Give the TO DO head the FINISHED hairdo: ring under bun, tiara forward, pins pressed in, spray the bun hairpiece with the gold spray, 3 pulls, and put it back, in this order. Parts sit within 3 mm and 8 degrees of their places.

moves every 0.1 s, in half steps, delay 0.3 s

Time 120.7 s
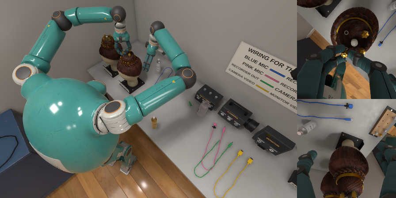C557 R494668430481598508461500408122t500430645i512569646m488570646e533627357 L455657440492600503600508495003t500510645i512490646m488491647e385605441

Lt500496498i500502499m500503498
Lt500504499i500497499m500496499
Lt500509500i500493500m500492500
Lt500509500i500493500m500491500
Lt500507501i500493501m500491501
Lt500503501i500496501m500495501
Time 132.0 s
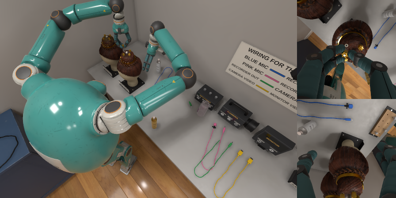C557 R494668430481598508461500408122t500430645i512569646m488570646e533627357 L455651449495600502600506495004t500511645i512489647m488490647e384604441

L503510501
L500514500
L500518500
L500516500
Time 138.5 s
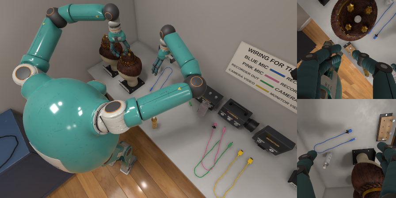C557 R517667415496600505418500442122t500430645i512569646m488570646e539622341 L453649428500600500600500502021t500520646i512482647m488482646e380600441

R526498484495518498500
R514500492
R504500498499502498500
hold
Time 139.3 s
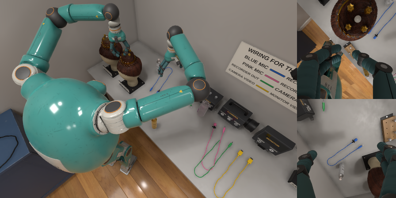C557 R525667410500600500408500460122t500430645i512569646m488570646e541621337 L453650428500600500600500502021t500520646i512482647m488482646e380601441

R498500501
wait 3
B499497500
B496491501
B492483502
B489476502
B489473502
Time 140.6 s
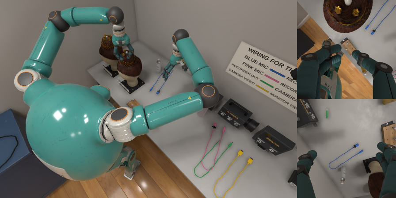C557 R533667400500600500409500459122t500430645i512569646m488570646e549621328 L462649418500600500600500503021t500520646i512482647m488482646e388601431

hold
hold
hold
hold
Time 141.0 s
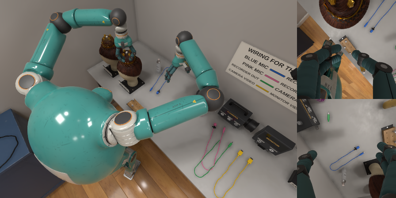C557 R534667399500600500409500459122t500430645i512569646m488570646e550621326 L462650417500600500600500503021t500520646i512482647m488482646e389601429

hold
hold
E498501
E483515
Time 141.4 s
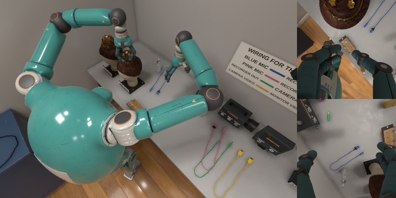C557 R534667399500600500409500459122t500430645i512569646m488570646e550621327 L462650417500600500600500503021t500520646i512482647m488482646e389601429

E456540
E427566
E412579
E419573
E446549
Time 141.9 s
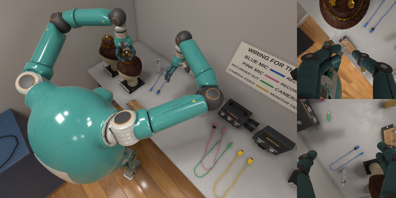C557 R534667399500600500409500459122t500430645i512569646m488570646e550621327 L462650417500600500600500503021t500520646i512482647m488482646e389601429

hold
hold
hold
hold
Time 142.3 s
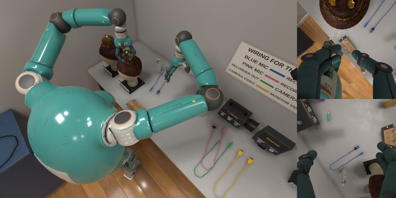C557 R534667399500600500409500459122t500430645i512569646m488570646e550621327 L462650417500600500600500503021t500520646i512482647m488482646e389601429

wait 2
L510514485493500499500t500503500i500496500m500496501
L522528469484500500500t500512500i500488500m500487501
L534544455476500500500t500517500i500483500m500483500
L543554445472500499500
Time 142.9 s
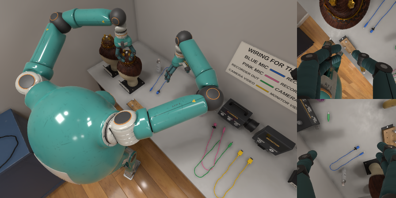C557 R534667399500600500409500459122t500430645i512569646m488570646e550621327 L462650417500600499600500503021t500520646i512482647m488482646e390601429

L546560439469500499500
L545560436469500499500
L547560437469500499500
L547560437467500498500m500499500
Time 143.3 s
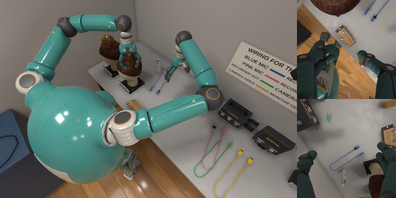C557 R534667399500600500409500459122t500430645i512569646m488570646e550621327 L470660406500598481600500503052t500536646i512466647m488466647e398611429

L547560437469500496500
L547560437470500498500
L547562437469500499500
L546566439467498498500
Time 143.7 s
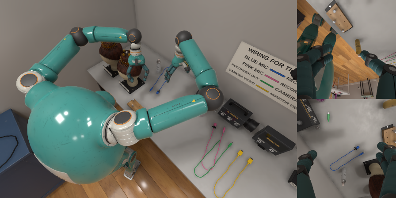C557 R534667399500600500409500459122t500430645i512569646m488570646e550621327 L480673392501591459600500503056t500537646i512465647m488464647e407625427

L543572442467498498500
L538576448467500498500
L533580457464500498500
L526582467467500498500
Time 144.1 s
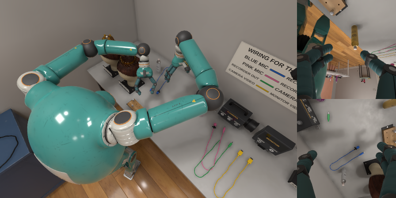C557 R534667399500600500409500459122t500430645i512569646m488570646e550621327 L490686378502579439600500503056t500537646i512464647m488464646e415641420

L516570479474500499500
L508552491483500498500
L501528498493498499500
L500510500
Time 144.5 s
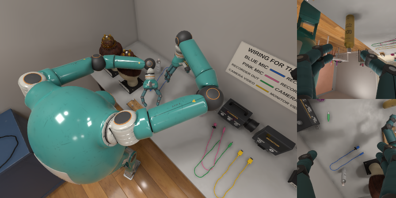C557 R534667399500600500409500459122t500430645i512569646m488570646e550621327 L496703369502562421600500503056t500537646i512464647m488464646e422657410

hold
L500500500500500500500
L500502497
L503510484
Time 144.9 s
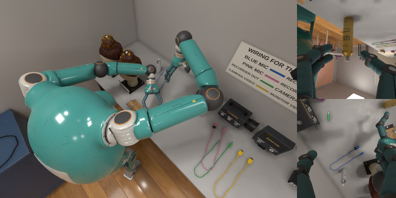C557 R534667399500600500409500459122t500430645i512569646m488570646e550621327 L497708368503557418600500503056t500537646i512464647m488464646e422659407

L505522470
L504528459
L504530456
L503530457
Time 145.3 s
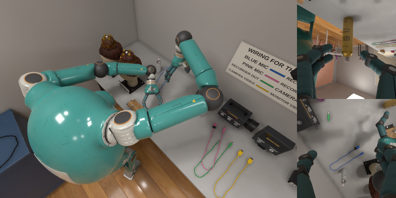C557 R534667399500600500409500459122t500430645i512569646m488570646e550621327 L497710366503557418600500503056t500537646i512464647m488464646e423661406

L502528459
L502526462
L501522469
L500514482
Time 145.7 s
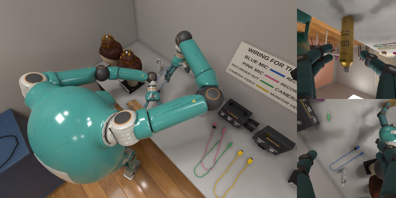C557 R534667399500600500409500459122t500430645i512569646m488570646e550621327 L498716357503557418600500503056t500537646i512464647m488464646e424665402

hold
hold
hold
hold
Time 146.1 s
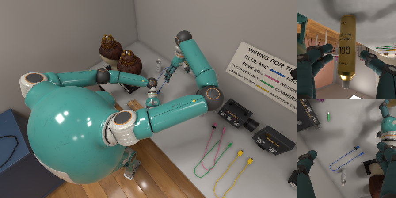C557 R534667399500600500409500459122t500430645i512569646m488570646e550621327 L498720351503557418600500503056t500537646i512464647m488464646e424667400

Rt500504500i500495500m500495500 Lt500495500i500504500m500504500
Rt500512500i500488500m500488500 Lt500487500i500512500m500512500
Rt500512500i500488500m500488500 Li500512500
Rt500509500i500488500m500488500 Lt500487500i500513500m500512500
Rt500505500i500488500m500488500 Lt500494500i500512500m500512500
Rt500505500i500488500m500488500 Li500502500m500505500
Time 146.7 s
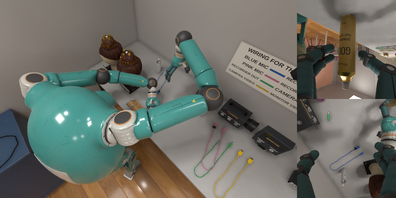C557 R534667399500600500409500459103t500439645i512559647m488560647e550621327 L498720351503557418600500503038t500528646i512473647m488472647e424667400

Rt500505500i500488500m500488500 Lt500493497i500504498m500502499
Rt500507500i500488500m500488500 Lt500482494i500510496m500507497
Rt500508500i500488500m500488500 Lt500475489i500517493m500515494
Rt500509500i500488500m500488500 Lt500474489i500520493m500519493
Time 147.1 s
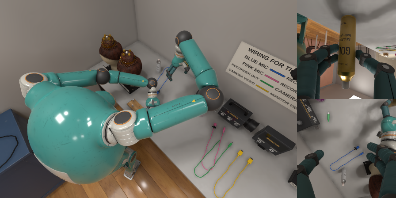C557 R534667399500600500409500459083t500446646i512546647m488546647e550621327 L498720351503557418600500503030t500525647i512477647m488478647e424667400

Rt500509500i500488500m500488500 Li500521492
Rt500509500i500488500m500488500 Lm500519493
Rt500510500i500488500m500488500
Rt500512500i500490500m500489500
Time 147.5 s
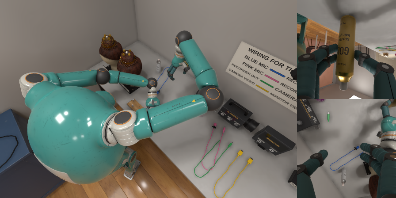C557 R534667399500600500409500459060t500455646i512532647m488533647e550621327 L498720351503557418600500503027t500521645i512477647m488478646e424667400

Rt500512500i500495500m500495500
Rt500512500i500496500m500495500
Rt500512500
Rt500502499i500497499m500496499
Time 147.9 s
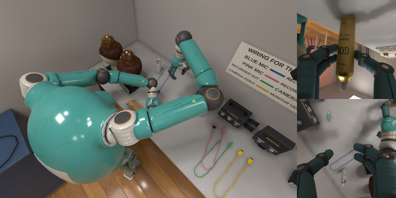C557 R534667399500600500409500459035t500468646i512520647m488520647e550621327 L498720351503557418600500503027t500522645i512477647m488478646e424667400

Rt500503499i500496499m500496499
Rt500501500i500499500m500499500
Rt500506500i500498500m500498500
Rt500505499
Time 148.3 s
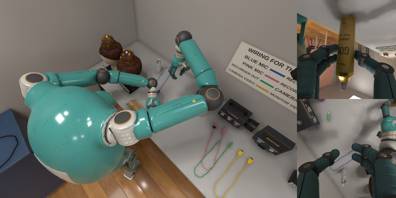C557 R534667399500600500409500459024t500476645i512517646m488517646e550621327 L498720351503557418600500503027t500522645i512477647m488478646e424667400

Rt500502500i500501500m500502500 L500496500
L500476500
Rt500500501 L500452500
L500428500502496501500
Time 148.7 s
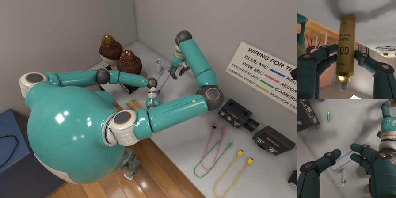C557 R534667399500600500409500459017t500481645i512516646m488516646e550621327 L498720351503557418600500503027t500522645i512477647m488478646e424667401

L498412499502492501500
L497398500502490501500
L497390500503488503500
L493386505502486504500
